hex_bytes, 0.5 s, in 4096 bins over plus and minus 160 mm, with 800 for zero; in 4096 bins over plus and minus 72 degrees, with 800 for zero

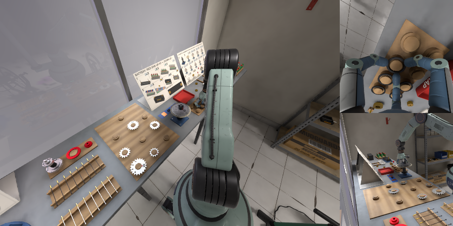R 256 655 660, 1 100 0, -74 0 68, 38, tips 0 -28 133, 23 14 133, -22 13 133. Base. Camera 673, 0 74 67, 100 0 0

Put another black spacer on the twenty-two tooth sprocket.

8628144A7800800800D73800800800800800800800800800800800800
